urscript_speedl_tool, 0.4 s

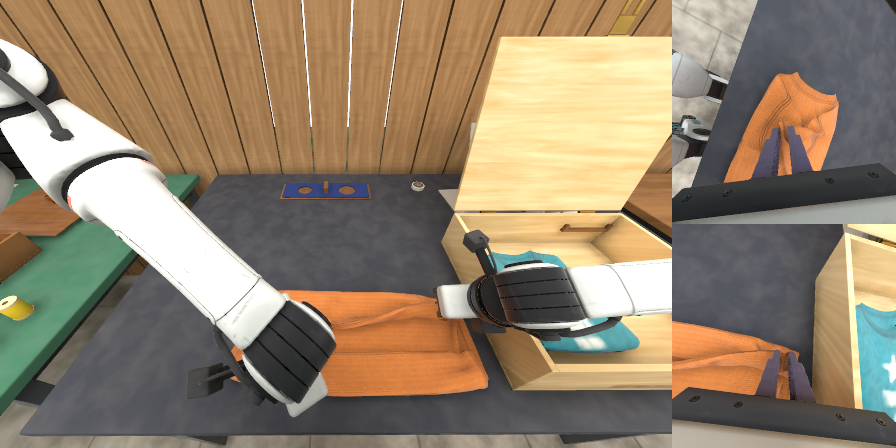R 244 449 242, 11 89 44, 99 -11 -3, 16. L -90 447 152, -20 93 31, -46 -37 81, 16. Base. Head 0 42. Camera 1287, 0 67 74, 100 0 0

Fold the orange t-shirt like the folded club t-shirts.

speedl(in_tool([0.001, 0.011, 0.000, 0.00, 0.00, 0.00]), a=5) # right
rq_move(184) # right
speedl(in_tool([0.000, -0.015, -0.008, 0.00, 0.00, 0.00]), a=5) # left
rq_move(212) # left
set_base([0.000, 0.000, 0.000])
set_head([0.00, 0.00])
